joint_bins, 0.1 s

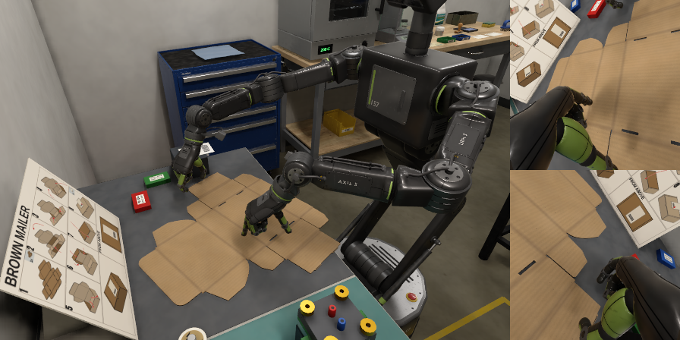R joints 76 22 -71 39 77 -60 -12, 685 -217 37, -14 -6 -99, 89 42 -15, 39, tips 16 8 118, 15 82 115, 6 43 74, -10 40 66, -22 39 59. L joints 76 29 -78 76 69 -63 15, 601 109 60, -11 8 -99, -84 53 13, 72, tips 15 12 123, 16 -105 124, 6 -43 74, -10 -40 66, -21 -39 60. Torso joints 422. Base. Camera 912 670 687, -38 -74 -56, -88 47 -3

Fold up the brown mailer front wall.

127 128 128 127 128 129 128 91 129 132 123 129 126 125 128 128 128 128 128 128 128 128 128 127 128 128 127 127 129 128 190 128 128 128 128 128 128 128 128 128 128 128 128 128 128 128 128 128 128 128
